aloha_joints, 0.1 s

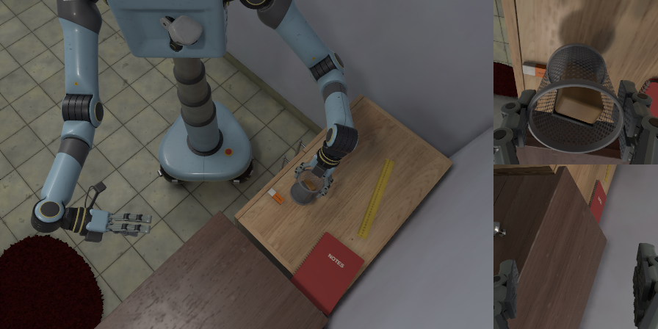R joints 56 1 49 61 -96 11, 649 -58 213, 4 86 -51, 0 51 86, 104. L joints 19 43 97 58 -97 -27, 485 415 112, 23 -24 -94, 59 80 -6, 79. Torso joints 458. Camera 845 211 1139, -38 1 -92, 0 100 1
[0.323, 0.758, 1.700, 1.011, -1.690, -0.477, 0.76, 0.980, 0.025, 0.863, 1.058, -1.668, 0.194, 1.00, 0.458]

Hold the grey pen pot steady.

[0.353, 0.723, 1.703, 1.091, -1.593, -0.493, 0.56, 1.013, 0.020, 0.801, 1.210, -1.598, 0.190, 1.00, 0.458]
